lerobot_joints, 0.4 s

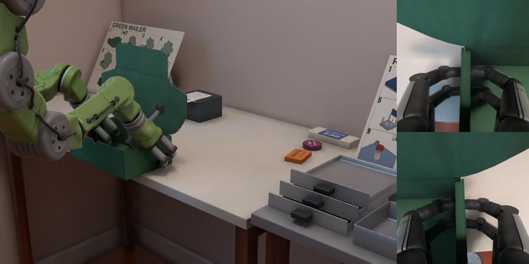R joints -24 -19 45 70 141 79 -85, 547 -65 798, 56 -5 -83, -3 -100 4, 5, tips 18 -14 128, 18 8 127, -18 8 127, -18 -14 128. L joints -4 -19 37 81 152 79 -109, 550 189 796, 54 5 -84, 0 -100 -7, 5, tips 20 15 129, 18 -6 128, -18 -5 128, -18 16 126. Torso joints 714. Base. Camera -405 -1138 1373, 67 66 -33, 70 -71 -1
{"right_j1.pos": -23.8, "right_j2.pos": -18.7, "right_j3.pos": 45.2, "right_j4.pos": 69.9, "right_j5.pos": 140.5, "right_j6.pos": 79.2, "right_j7.pos": -85.2, "right_grip.pos": 4, "right_thumb_x.pos": 18.4, "right_thumb_y.pos": -13.6, "right_thumb_z.pos": 127.6, "right_index_x.pos": 18.4, "right_index_y.pos": 7.8, "right_index_z.pos": 126.8, "right_middle_x.pos": -18.4, "right_middle_y.pos": 7.7, "right_middle_z.pos": 126.8, "right_ring_x.pos": -18.4, "right_ring_y.pos": -14.1, "right_ring_z.pos": 128.0, "left_j1.pos": -3.7, "left_j2.pos": -19.4, "left_j3.pos": 37.4, "left_j4.pos": 81.1, "left_j5.pos": 152.1, "left_j6.pos": 79.0, "left_j7.pos": -109.4, "left_grip.pos": 4, "left_thumb_x.pos": 19.8, "left_thumb_y.pos": 14.8, "left_thumb_z.pos": 129.1, "left_index_x.pos": 18.4, "left_index_y.pos": -6.4, "left_index_z.pos": 128.1, "left_middle_x.pos": -18.4, "left_middle_y.pos": -5.1, "left_middle_z.pos": 128.4, "left_ring_x.pos": -18.4, "left_ring_y.pos": 16.3, "left_ring_z.pos": 126.3, "t1.pos": 714.4, "forward.pos": 0.0, "left.pos": 0.0, "turn_left.pos": 0.0}

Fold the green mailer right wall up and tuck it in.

{"right_j1.pos": -23.7, "right_j2.pos": -17.5, "right_j3.pos": 43.4, "right_j4.pos": 68.3, "right_j5.pos": 141.2, "right_j6.pos": 77.1, "right_j7.pos": -83.7, "right_grip.pos": 0, "right_thumb_x.pos": 18.4, "right_thumb_y.pos": -11.1, "right_thumb_z.pos": 127.3, "right_index_x.pos": 18.4, "right_index_y.pos": 3.9, "right_index_z.pos": 125.8, "right_middle_x.pos": -18.4, "right_middle_y.pos": 3.8, "right_middle_z.pos": 126.1, "right_ring_x.pos": -18.4, "right_ring_y.pos": -12.0, "right_ring_z.pos": 126.9, "left_j1.pos": -3.9, "left_j2.pos": -19.6, "left_j3.pos": 35.9, "left_j4.pos": 80.8, "left_j5.pos": 152.8, "left_j6.pos": 75.6, "left_j7.pos": -107.6, "left_grip.pos": 0, "left_thumb_x.pos": 18.7, "left_thumb_y.pos": -2.4, "left_thumb_z.pos": 117.3, "left_index_x.pos": 18.4, "left_index_y.pos": 16.5, "left_index_z.pos": 109.4, "left_middle_x.pos": -18.4, "left_middle_y.pos": 17.2, "left_middle_z.pos": 109.1, "left_ring_x.pos": -18.4, "left_ring_y.pos": -1.8, "left_ring_z.pos": 114.7, "t1.pos": 712.8, "forward.pos": 0.0, "left.pos": 0.0, "turn_left.pos": 0.0}
